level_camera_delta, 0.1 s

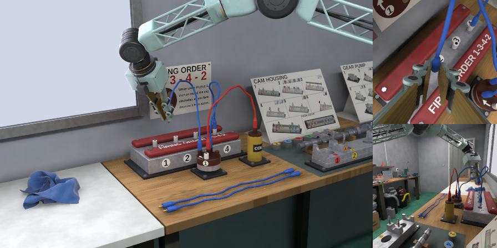R -88 448 1591, 26 83 49, 88 0 -48, 14. Camera 653, -1 29 96, 100 3 0

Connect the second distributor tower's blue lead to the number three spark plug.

R533508532507518495486
